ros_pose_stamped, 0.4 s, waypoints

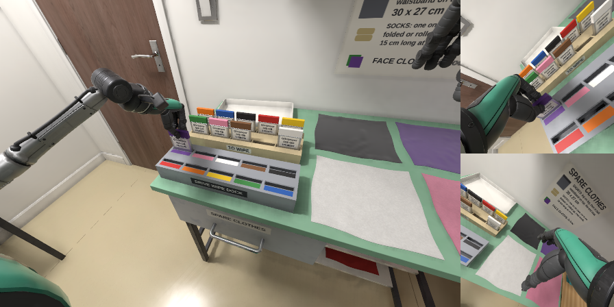R 511 -145 1129, 0 0 -100, 100 0 0, 96, tips 15 -12 123, 21 106 124, 4 106 125, -13 107 122, -28 104 102. L 554 353 922, 8 0 -100, -98 17 -8, 3, tips 16 -35 124, 22 -55 127, 5 -53 125, -12 -50 121, -28 -50 110. Base. Head 20 30. Camera 176 31 1231, 69 30 -66, 33 -94 -7
right_pose: {position: {x: 0.5112, y: -0.1448, z: 1.1294}, orientation: {x: -0.707, y: -0.707, z: 0.000, w: 0.000}}
right_gripper: {position: 0.0960}
right_thumb: {thumb_x: 0.0149, thumb_y: -0.0120, thumb_z: 0.1231}
right_index: {index_x: 0.0211, index_y: 0.1056, index_z: 0.1242}
right_middle: {middle_x: 0.0039, middle_y: 0.1063, middle_z: 0.1253}
right_ring: {ring_x: -0.0126, ring_y: 0.1067, ring_z: 0.1216}
right_little: {little_x: -0.0282, little_y: 0.1043, little_z: 0.1022}
left_pose: {position: {x: 0.5545, y: 0.3534, z: 0.9217}, orientation: {x: -0.643, y: 0.765, z: -0.025, w: 0.032}}
left_gripper: {position: 0.0033}
left_thumb: {thumb_x: 0.0163, thumb_y: -0.0354, thumb_z: 0.1242}
left_index: {index_x: 0.0216, index_y: -0.0546, index_z: 0.1267}
left_middle: {middle_x: 0.0046, middle_y: -0.0530, middle_z: 0.1246}
left_ring: {ring_x: -0.0121, ring_y: -0.0504, ring_z: 0.1213}
left_little: {little_x: -0.0275, little_y: -0.0499, little_z: 0.1096}
base: {forward: 0.0000, left: 0.0000, turn_left: 0.000}
head: {pan: 0.349, tilt: 0.523}

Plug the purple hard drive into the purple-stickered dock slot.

right_pose: {position: {x: 0.5111, y: -0.1450, z: 1.1294}, orientation: {x: -0.707, y: -0.707, z: 0.000, w: 0.000}}
left_pose: {position: {x: 0.5549, y: 0.3535, z: 0.9172}, orientation: {x: -0.643, y: 0.765, z: -0.025, w: 0.033}}
left_gripper: {position: 0.0000}
left_thumb: {thumb_x: 0.0140, thumb_y: -0.0651, thumb_z: 0.1108}
left_index: {index_x: 0.0194, index_y: -0.0332, index_z: 0.1173}
left_middle: {middle_x: 0.0046, middle_y: -0.0460, middle_z: 0.1207}
left_ring: {ring_x: -0.0111, ring_y: -0.0464, ring_z: 0.1193}
left_little: {little_x: -0.0276, little_y: -0.0498, little_z: 0.1096}
base: {forward: -0.0001, left: -0.0001, turn_left: 0.000}
